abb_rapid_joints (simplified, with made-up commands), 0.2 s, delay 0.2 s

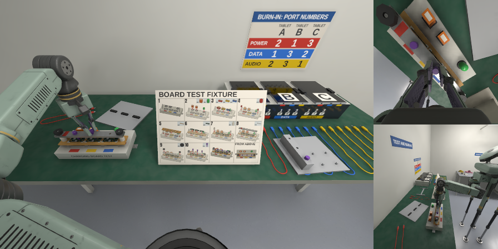R joints -79 101 80 75 83 102 131, 679 392 128, 1 1 -100, 78 -63 0, 14. Torso joints 618. Base. Head 0 41. Camera 240 0 535, 75 0 -66, 0 -100 0
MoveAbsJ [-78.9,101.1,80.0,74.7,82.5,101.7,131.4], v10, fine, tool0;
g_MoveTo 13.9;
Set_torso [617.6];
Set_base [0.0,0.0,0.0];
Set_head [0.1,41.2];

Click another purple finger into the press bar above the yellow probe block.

MoveAbsJ [-79.3,99.9,80.9,75.6,83.3,100.4,131.1], v30, fine, tool0;
g_MoveTo 0.0;
Set_base [0.0,-0.1,0.0];
